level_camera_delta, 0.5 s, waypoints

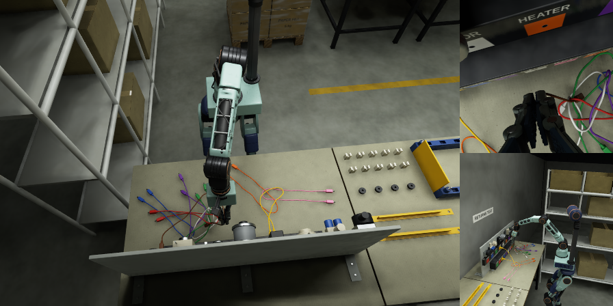R -49 985 322, 3 97 -26, -100 0 -9, 2. Base. Camera 1164, -3 85 53, 100 3 0

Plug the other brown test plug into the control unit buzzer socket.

R503497498500500500498 B500500500
